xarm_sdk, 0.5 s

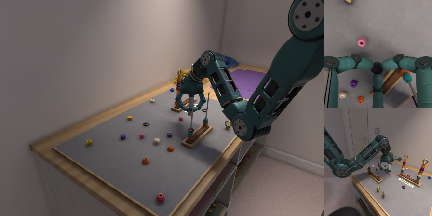R 453 -154 70, 0 0 -100, -100 0 0, 18, tips 0 -18 136, 14 8 136, -15 9 135. Base. Camera 45 607 510, 53 -73 -44, -80 -59 2
arm.set_servo_cartesian([453.5, -154.3, 70.2, 180.0, -0.2, -90.0])
arm.set_gripper_position(103)
arm.move_thumb(0.0, -18.0, 135.8)
arm.move_index(14.2, 8.2, 135.5)
arm.move_middle(-15.0, 8.7, 135.5)
base.move(0.0, 0.0, 0.0)

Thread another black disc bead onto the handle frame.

arm.set_servo_cartesian([453.4, -154.3, 124.4, 180.0, -0.2, -90.0])
arm.set_gripper_position(20)
arm.move_thumb(0.0, -16.3, 134.5)
arm.move_index(10.9, 6.6, 133.8)
arm.move_middle(-11.5, 7.0, 133.6)
base.move(0.1, 0.0, 0.0)
